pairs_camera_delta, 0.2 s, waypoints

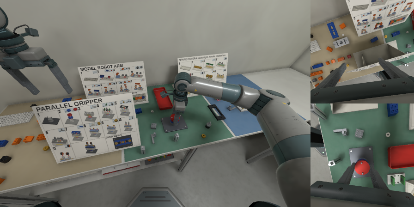R 120 86 671, 0 69 72, 4 -72 69, 55. L -439 -55 467, 0 69 72, 100 -4 4, 128. Base. Head 0 46. Camera 608, 0 -69 -72

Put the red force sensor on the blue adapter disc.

R: position x=+0 y=+1 z=+1 grip=+16 | L: position x=+0 y=+0 z=+0 rotation rx=-0.2 ry=+0.1 rz=+0.3
